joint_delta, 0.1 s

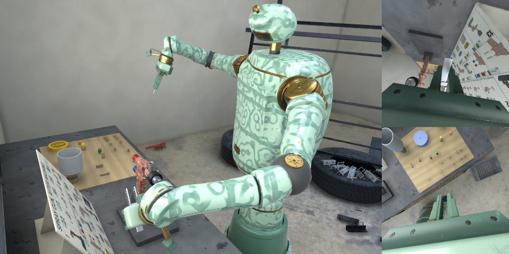R joints 68 79 -46 118 119 -112 72, 434 -402 342, 35 0 -94, 0 -100 0, 11. L joints 60 56 -57 63 -87 85 -106, 552 366 185, 24 -68 -69, 95 31 2, 17. Torso joints 401. Base. Camera 564 1014 708, -20 -91 -37, -98 20 4

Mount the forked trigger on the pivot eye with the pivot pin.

R500500500500500500500490 L392513557523609453440483 B500500500
